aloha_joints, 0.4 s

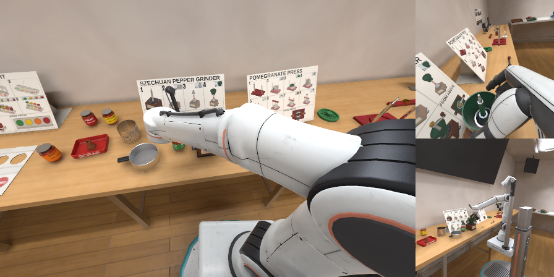R joints -45 -5 125 -82 89 144, 517 146 957, 65 2 -76, 3 -100 0, 87, tips 21 -7 177, 21 140 178, 9 62 103, -14 56 89, -31 56 82. Torso joints 361. Base. Head -1 48. Camera 19 156 1426, 67 -1 -74, -2 -100 0
[-0.792, -0.095, 2.173, -1.428, 1.555, 2.515, 0.64, 0.021, -0.007, 0.177, 0.021, 0.140, 0.178, 0.009, 0.062, 0.103, -0.014, 0.056, 0.089, -0.031, 0.056, 0.082, 0.361, 0.000, 0.000, 0.000, -0.017, 0.839]

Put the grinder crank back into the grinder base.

[-0.800, -0.110, 2.174, -1.429, 1.573, 2.500, 0.64, 0.021, -0.007, 0.177, 0.021, 0.140, 0.178, 0.009, 0.062, 0.105, -0.014, 0.057, 0.094, -0.030, 0.055, 0.085, 0.362, 0.000, 0.000, 0.000, -0.017, 0.839]
